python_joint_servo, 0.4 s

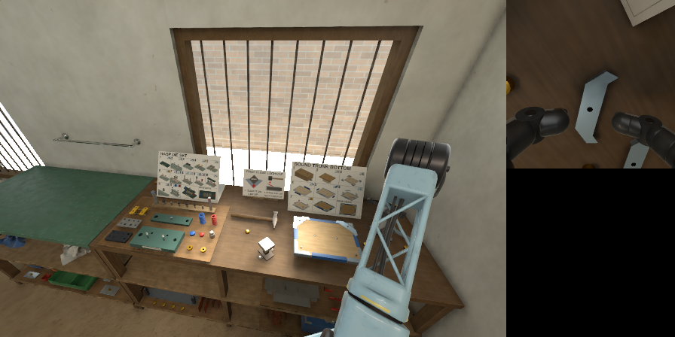R joints 45 53 -9 82 10 47 -2, 552 -609 47, 0 0 -100, 56 -83 0, 43, tips 0 -34 158, 30 123 159, 0 32 160, -30 124 157. Torso joints 480. Base. Head -12 33. Camera 27 184 871, 82 -18 -55, -21 -98 0
arm.servo_j([0.791, 0.917, -0.159, 1.424, 0.172, 0.819, -0.028])
arm.gripper.move(0.043)
arm.move_thumb(0.000, -0.034, 0.158)
arm.move_index(0.030, 0.123, 0.159)
arm.move_middle(0.000, 0.032, 0.160)
arm.move_ring(-0.030, 0.124, 0.157)
torso.move(0.480)
base.move(0.000, 0.000, 0.000)
head.move(-0.212, 0.584)

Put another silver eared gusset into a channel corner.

arm.servo_j([0.806, 0.949, -0.156, 1.425, 0.178, 0.786, -0.037])
arm.gripper.move(0.044)
arm.move_index(0.030, 0.126, 0.156)
arm.move_middle(0.000, 0.033, 0.160)
arm.move_ring(-0.030, 0.125, 0.157)
